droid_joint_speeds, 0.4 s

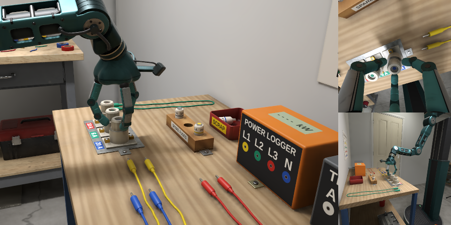R joints -9 16 81 27 -67 135, 516 115 60, 1 0 -100, -64 -77 -1, 41, tips 0 -29 152, 24 14 152, -25 15 152. Torso joints 825. Base. Camera 502 -589 347, 17 92 -36, 98 -17 3

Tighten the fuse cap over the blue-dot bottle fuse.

[0.00, -0.02, 0.20, -0.03, -0.15, 0.08, 0.75, 0.000, -0.002, 0.000, 0.002, 0.002, 0.000, -0.002, 0.000, 0.000, 0.000, 0.000, 0.000, 0.000]
